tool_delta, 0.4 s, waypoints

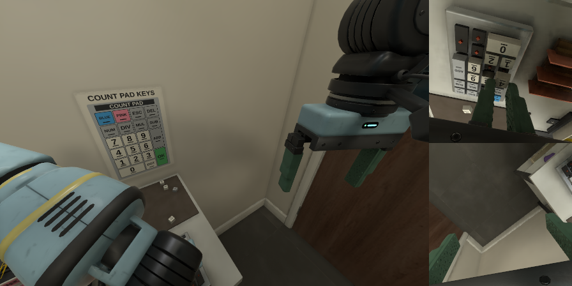R 174 168 176, 0 100 0, -100 0 -9, 110. L -103 414 143, -21 92 33, -84 0 -54, 15. Base. Camera 473, 0 49 87, 100 0 0

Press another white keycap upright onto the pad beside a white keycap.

R500500500 L504501508498501496497 B500500500
